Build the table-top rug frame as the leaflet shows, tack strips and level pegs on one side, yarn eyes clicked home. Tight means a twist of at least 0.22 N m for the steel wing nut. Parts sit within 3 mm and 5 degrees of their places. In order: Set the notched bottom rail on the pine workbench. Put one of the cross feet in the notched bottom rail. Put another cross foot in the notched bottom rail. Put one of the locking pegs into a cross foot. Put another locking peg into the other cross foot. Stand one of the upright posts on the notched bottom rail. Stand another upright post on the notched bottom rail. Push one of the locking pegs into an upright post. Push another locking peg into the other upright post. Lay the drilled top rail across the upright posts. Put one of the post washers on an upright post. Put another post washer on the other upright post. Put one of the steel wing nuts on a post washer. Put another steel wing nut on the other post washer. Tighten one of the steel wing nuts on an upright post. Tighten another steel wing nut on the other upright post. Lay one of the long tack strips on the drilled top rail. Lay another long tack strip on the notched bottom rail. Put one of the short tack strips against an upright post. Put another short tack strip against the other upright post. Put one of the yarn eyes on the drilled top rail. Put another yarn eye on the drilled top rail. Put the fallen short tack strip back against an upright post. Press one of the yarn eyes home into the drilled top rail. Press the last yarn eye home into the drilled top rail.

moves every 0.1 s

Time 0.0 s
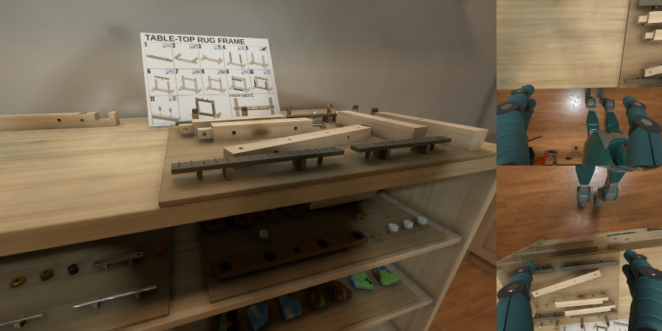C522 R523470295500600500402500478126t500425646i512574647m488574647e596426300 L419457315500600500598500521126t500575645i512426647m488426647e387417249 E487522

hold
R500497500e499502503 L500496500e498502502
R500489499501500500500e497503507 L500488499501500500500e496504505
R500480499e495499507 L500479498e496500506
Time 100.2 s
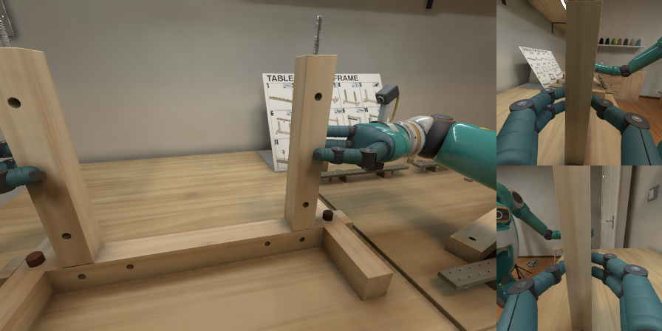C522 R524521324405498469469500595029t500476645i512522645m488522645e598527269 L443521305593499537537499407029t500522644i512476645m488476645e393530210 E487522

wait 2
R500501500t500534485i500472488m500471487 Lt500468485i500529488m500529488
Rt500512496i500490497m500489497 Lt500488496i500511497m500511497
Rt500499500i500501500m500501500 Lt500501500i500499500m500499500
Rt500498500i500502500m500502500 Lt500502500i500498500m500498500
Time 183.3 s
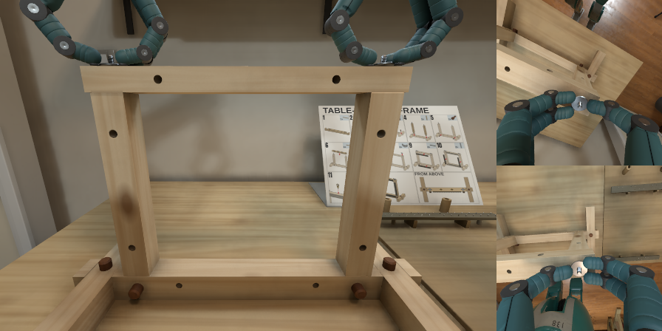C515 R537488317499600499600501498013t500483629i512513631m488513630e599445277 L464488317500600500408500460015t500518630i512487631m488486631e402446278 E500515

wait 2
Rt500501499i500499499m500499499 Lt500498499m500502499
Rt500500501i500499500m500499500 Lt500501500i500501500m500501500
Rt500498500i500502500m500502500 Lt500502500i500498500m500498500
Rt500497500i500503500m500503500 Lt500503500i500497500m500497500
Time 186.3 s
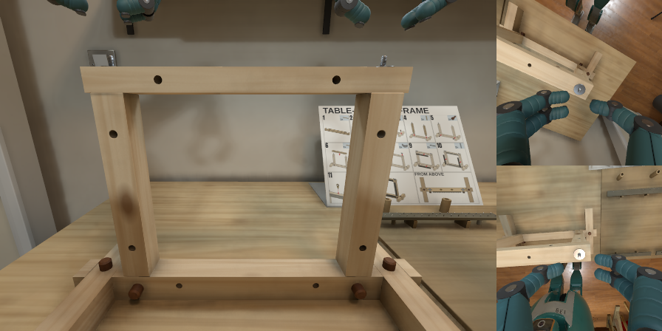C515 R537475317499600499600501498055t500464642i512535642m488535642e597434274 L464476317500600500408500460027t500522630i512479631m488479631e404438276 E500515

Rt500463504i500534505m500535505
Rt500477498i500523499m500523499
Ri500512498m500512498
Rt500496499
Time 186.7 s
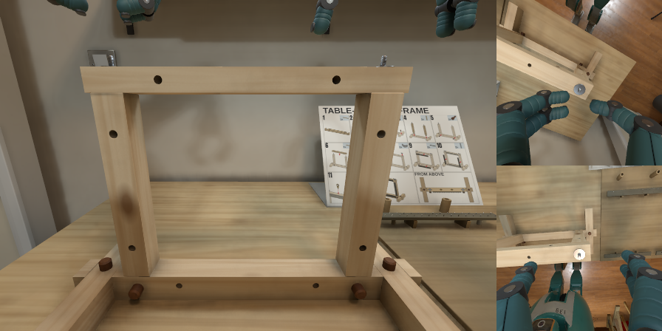C515 R537475317499600499600501498126t500426646i512572647m488572647e597434274 L464476317500600500408500460027t500522630i512479631m488479631e404438276 E500515

hold
hold
R516503498500494503500t500511500i500492500m500492500
R534507495500486506500t500512500i500489500m500488500
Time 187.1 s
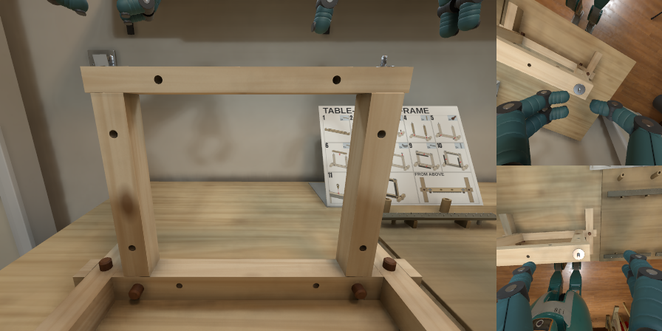C515 R538475317499600499600501500126t500425646i512573647m488573647e599435273 L464476317500600500408500460027t500522630i512479631m488479631e405438276 E500515

R551510493500480508500t500511500i500489500m500489500
R559512492500477509500t500508499i500490499m500489499
R562515491501476509500t500506500i500490500m500489500
R561517490502476509500t500506500i500489500m500489500
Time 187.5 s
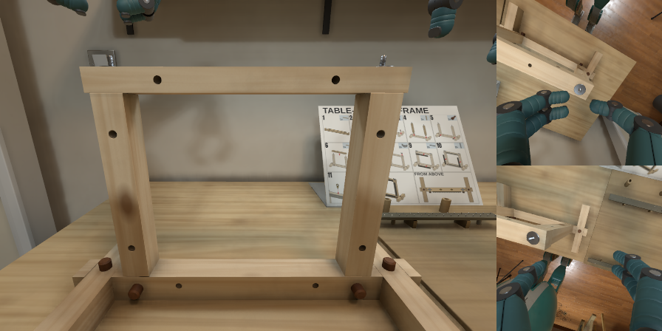C515 R564481313485599497593515534098t500441646i512556647m488555647e619443260 L464476317500600500408500460027t500522630i512479631m488479631e404438276 E500515

R561518490504477507500t500506500i500489500m500488500e532510459
R561520491505478506500t500507500i500489500m500488500e526507460
R560521491506479505500t500508500i500489500m500488500
R560522491507479503500t500508500i500488500m500488500
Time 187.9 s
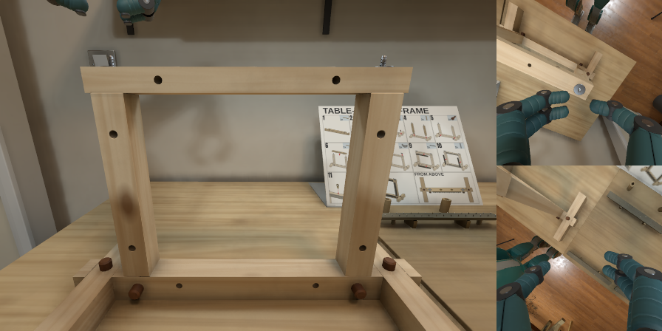C515 R590490310476597498575520563076t500449646i512543647m488541647e631447242 L464476317500600500408500460027t500522630i512479631m488479631e404438276 E500515

R559522491507479501500t500508500i500488500m500488500
R558524490507479500500t500509500i500488500m500488500
R557525491507479499500t500509500i500488500m500488500
R557526491507479498500t500511500i500487500m500488500
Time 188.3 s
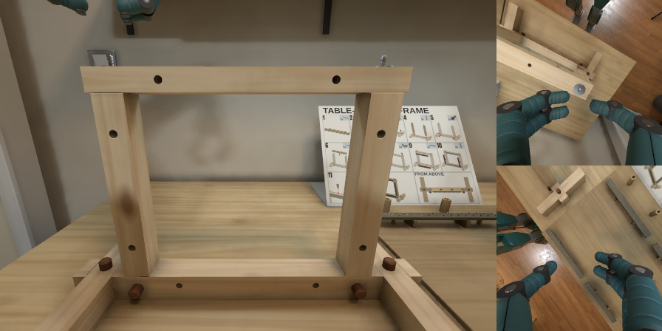C515 R615500306475597501552512585052t500459646i512529647m488527647e636449231 L464476317500600500408500460027t500522630i512479631m488479631e404438276 E500515

R557527491507479497500t500512500i500494500m500494500
R556528491506480495500t500512500i500494500m500495500
R555529492505480494500t500513500
R554529492504479493500t500502499i500496499m500497499
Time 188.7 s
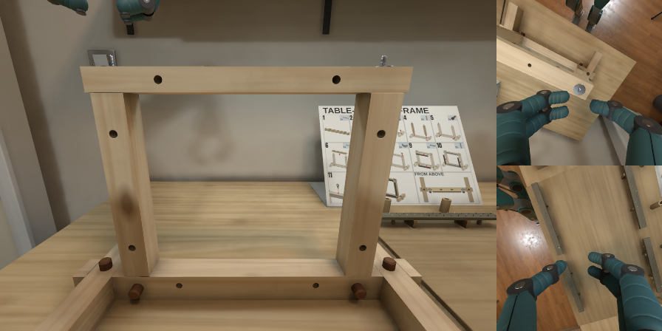C515 R640512303479598504525501597029t500474646i512521647m488520647e637451227 L464476317500600500408500460027t500522630i512479631m488479631e404438276 E500515

R554531492503479492500t500504498i500494498m500495498
R553531492502479492500t500502500i500499500m500499500
R553532493501478491500t500506500i500498500m500498500e499512514
R551532493500479491500t500506499i500498499m500498499
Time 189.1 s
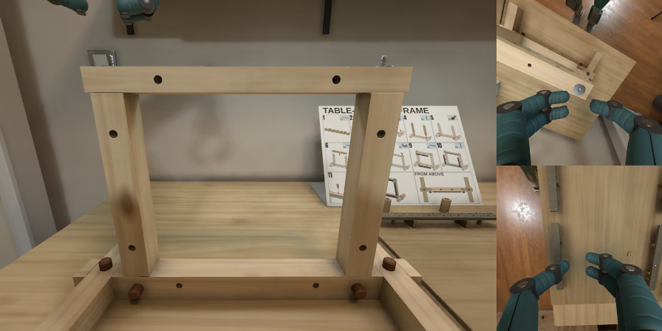C515 R664526299490599503493497600022t500478645i512517646m488517646e637456231 L464476317500600500408500460027t500522630i512479631m488479631e404438276 E500515

R542527495500482492500t500502500i500502500m500502500
R532523495499485494500m500503501
R518512498500491496500
hold
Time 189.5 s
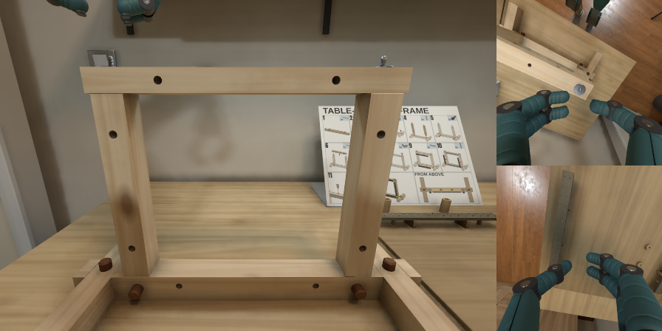C515 R678536297498600501473498596021t500480645i512518646m488518646e636463237 L464476317500600500408500460027t500522630i512479631m488479631e404438276 E500515

R500500500500500499500
hold
hold
B500498502
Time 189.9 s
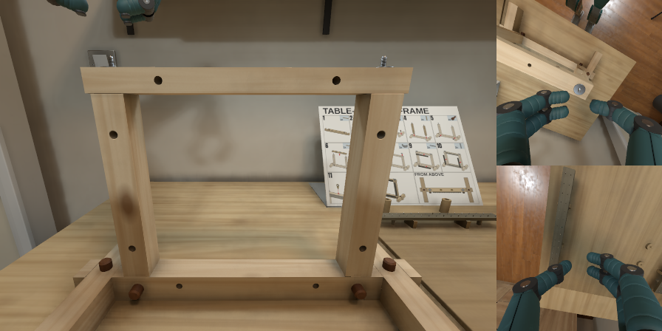C515 R679536297499600501472499596022t500480645i512519646m488519647e636463237 L464476317500600500408500460027t500522630i512479631m488479631e404438276 E500515

B499494505
B498490509
B497487513
B496483517
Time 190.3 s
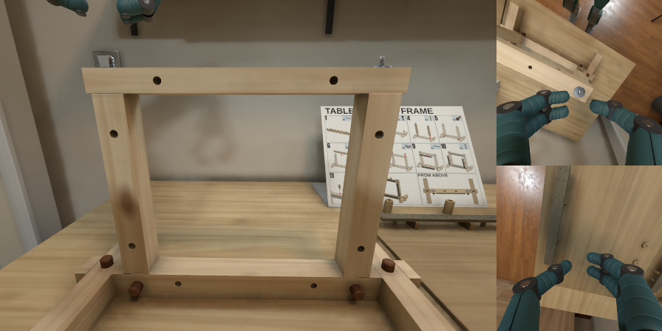C515 R679536297499600501472498596022t500480645i512519646m488519647e636463237 L464476317500600500408500460027t500522630i512479631m488479631e405438276 E500515

B495479520
B494476523
B494473526
B494471528
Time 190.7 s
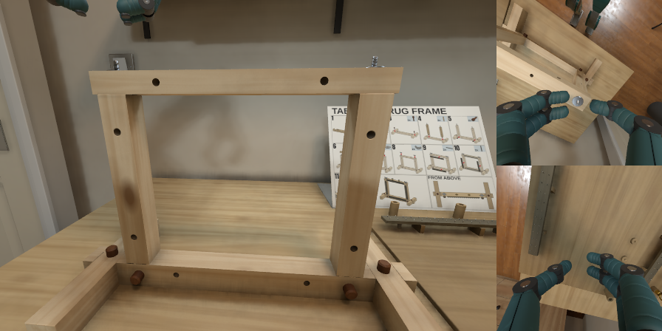C515 R679536297499600501472498596022t500480645i512519646m488519647e636463237 L464476317500600500408500460027t500522630i512479631m488479631e405438276 E500515

B493468531
B493466533
B492464534
B492463535
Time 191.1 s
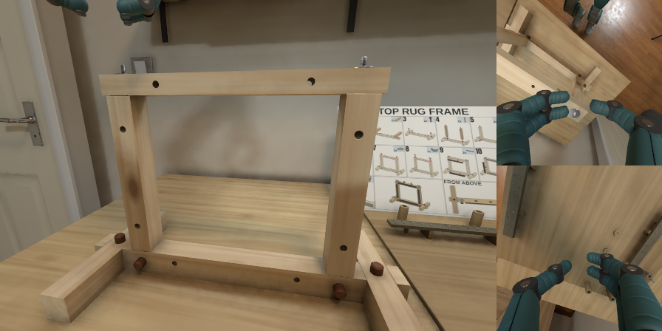C515 R679536297499600501472499596022t500480645i512519646m488519647e636463237 L464476317500600500408500460027t500522630i512479631m488479631e405438276 E500515

B492462537
B492462538
B492461537
B492462536
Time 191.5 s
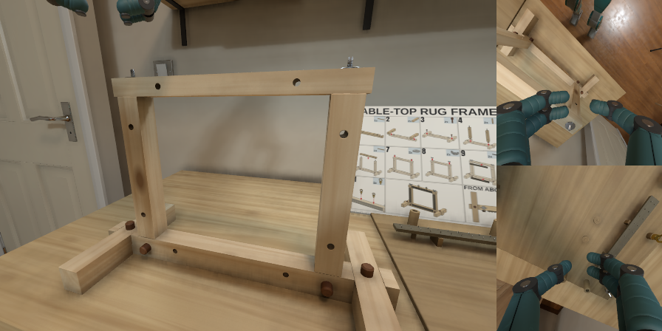C515 R679536297499600501472499596022t500480645i512519646m488519647e636463237 L464476317500600500408500460027t500522630i512479631m488479631e405438276 E500515

B492463536
B493464535
B493465534
B493467532
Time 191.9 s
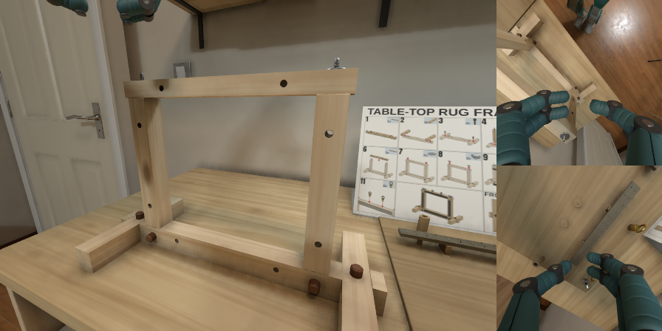C515 R679536297499600501472498596022t500480645i512519646m488519647e638463239 L464476317500600500408500460027t500522630i512479631m488479631e405438274 E500515

B493469530
B494472527
B494475524
B495478521
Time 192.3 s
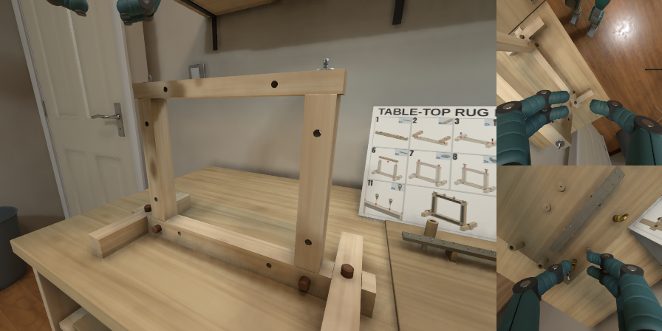C515 R679536297499600501472498596022t500480645i512519646m488519647e637463238 L464476317500600500408500460027t500522630i512479631m488479631e405438275 E500515

B496481518
B497485515
B497489511
B498493507
